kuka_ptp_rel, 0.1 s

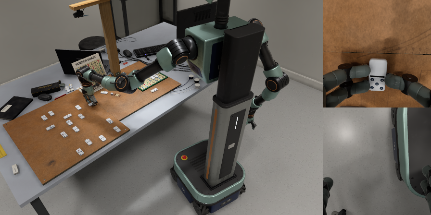R joints -46 10 78 14 -31 -89, 3 -309 447, 0 0 -100, 9 100 0, 126, tips 0 -75 146, 12 74 147, -12 74 147. L joints 27 47 52 40 -90 -12, 472 630 764, 0 0 -100, -97 -25 0, 18, tips 0 18 129, 12 -17 131, -12 -17 131. Torso joints 656. Base. Camera -887 825 1793, 68 -35 -64, -48 -88 -3

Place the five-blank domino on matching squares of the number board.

L: PTP_REL {A1 -0.65, A2 -0.06, A3 2.62, A4 0.27, A5 -1.38, A6 -2.20}
L: GRIP(2.8)
L: SET_index({index_x 0.0, index_y 1.2, index_z -0.2})
